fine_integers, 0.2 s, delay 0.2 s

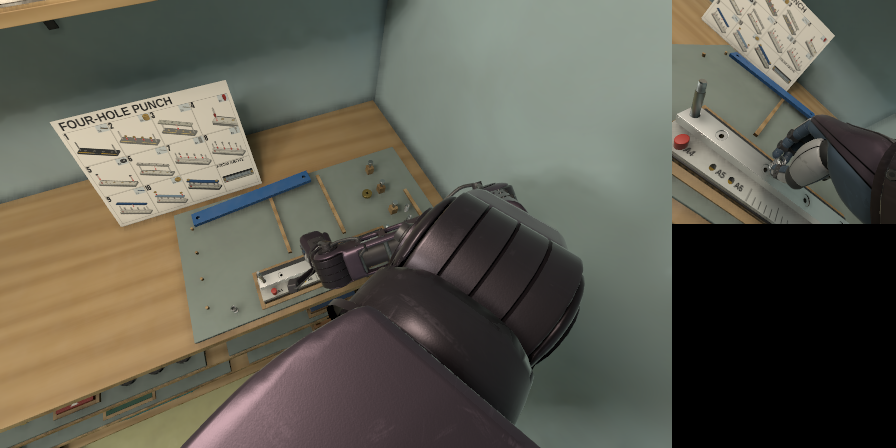R 328 -225 99, 6 2 -100, 90 -44 4, 7, tips 12 30 104, 20 48 105, 5 51 105, -8 34 52, -18 33 47. Base. Head -48 60. Camera 93 -52 762, 33 -37 -87, -75 -67 0
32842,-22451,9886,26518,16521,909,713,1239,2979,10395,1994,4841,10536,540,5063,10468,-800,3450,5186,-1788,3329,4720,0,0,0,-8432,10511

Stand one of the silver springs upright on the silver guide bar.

32784,-22382,9218,26529,16544,873,0,1330,3592,10254,1983,4546,10429,541,4721,10367,-849,3501,4955,-1759,3434,4510,-2,4,0,-8413,10499
